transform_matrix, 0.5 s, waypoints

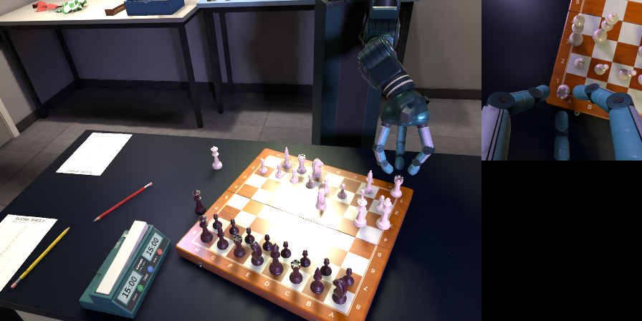R 495 -140 100, 39 -13 -91, -80 -54 -27, 36, tips 0 -26 152, 23 13 153, -23 13 152. Camera 1072 -540 631, -79 7 -60, 16 98 -10
matrix: 0.457 -0.799 0.392 0.495 -0.832 -0.540 -0.130 -0.140 0.315 -0.267 -0.911 0.100; gripper: 0.036; thumb: 0.000 -0.026 0.152; index: 0.023 0.013 0.153; middle: -0.023 0.013 0.152

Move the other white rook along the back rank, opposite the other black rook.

matrix: 0.457 -0.799 0.392 0.504 -0.832 -0.539 -0.130 -0.143 0.315 -0.266 -0.911 0.074; gripper: 0.014; thumb: 0.000 -0.014 0.152; index: 0.012 0.007 0.153; middle: -0.013 0.007 0.152
